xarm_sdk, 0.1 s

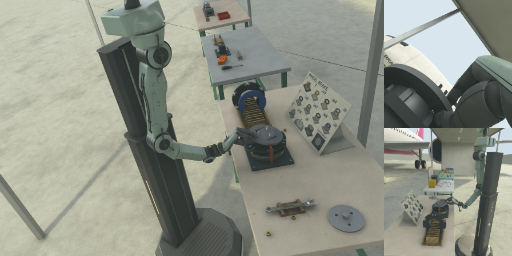R 304 320 142, 81 53 -25, 8 32 94, 0, tips 24 44 149, 22 68 150, 8 54 76, -14 51 68. Base. Camera 1037 -761 1156, -61 56 -56, 75 63 -19
arm.set_servo_cartesian([303.8, 319.7, 142.4, 104.8, 12.4, 126.3])
arm.set_gripper_position(0)
arm.move_thumb(23.6, 43.6, 148.5)
arm.move_index(22.0, 68.2, 149.9)
arm.move_middle(8.0, 54.2, 75.9)
arm.move_ring(-13.5, 51.3, 67.5)
base.move(0.0, 0.0, 0.0)

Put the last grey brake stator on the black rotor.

arm.set_servo_cartesian([302.2, 317.9, 131.7, 106.7, 13.3, 126.7])
arm.move_thumb(26.7, 75.6, 134.6)
arm.move_index(27.8, 38.1, 135.5)
arm.move_middle(8.0, 53.3, 76.4)
arm.move_ring(-13.5, 50.5, 68.0)
